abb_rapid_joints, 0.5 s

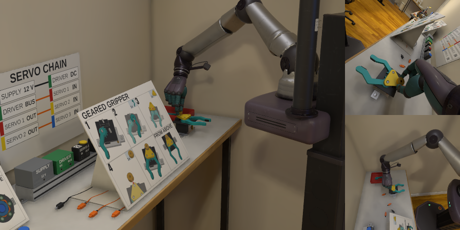R joints 20 67 28 63 6 73 -123, 587 33 87, -1 0 -100, -44 90 0, 9, tips 15 30 124, 15 63 125, 6 45 63, -10 43 56, -22 42 51. Torso joints 737. Base. Camera -795 1275 650, 72 -63 -30, -66 -75 -1
MoveAbsJ [20.4,67.1,28.1,63.4,6.0,72.8,-123.0], vmax, fine, tool0;
g_MoveTo 9.1;
Set_thumb [15.2,29.8,124.1];
Set_index [15.2,63.3,125.3];
Set_middle [6.5,44.6,63.0];
Set_ring [-10.5,43.0,55.8];
Set_little [-22.1,41.7,51.0];
Set_torso [737.2];
Set_base [0.0,0.0,0.0];

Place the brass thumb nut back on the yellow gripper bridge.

MoveAbsJ [23.8,63.4,27.9,72.2,12.1,59.7,-114.3], vmax, fine, tool0;
g_MoveTo 0.0;
Set_thumb [17.6,45.3,119.1];
Set_index [17.7,47.2,120.3];
Set_middle [6.4,44.1,63.3];
Set_ring [-10.7,43.3,55.6];
Set_little [-21.6,41.6,50.9];
Set_base [0.0,0.1,0.0];
